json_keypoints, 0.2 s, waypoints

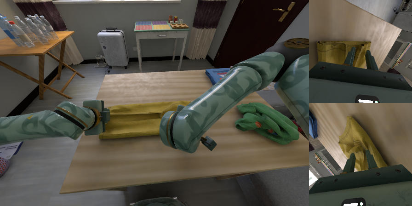R 434 -131 50, 54 -29 -79, -69 38 -61, 32. L 500 174 42, 61 0 -79, 79 0 61, 32. Base. Head -6 49. Camera 228 -7 411, 66 -7 -75, -10 -100 0
{"right": {"points": [369.1, -97.0, 144.5, 452.3, -141.1, 65.7, 416.3, -121.3, 33.8]}, "left": {"points": [426.2, 174.0, 136.6, 520.2, 174.3, 57.7, 479.5, 174.1, 26.0]}, "base": [0.0, 0.0, 0.000], "head": [-0.099, 0.851]}

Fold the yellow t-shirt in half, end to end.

{"right": {"points": [378.7, -110.7, 166.4, 447.9, -153.1, 74.3, 410.3, -127.6, 49.0]}, "left": {"points": [435.5, 174.2, 158.6, 516.8, 174.3, 66.7, 471.9, 174.1, 41.4]}, "base": [0.1, -0.1, 0.000]}
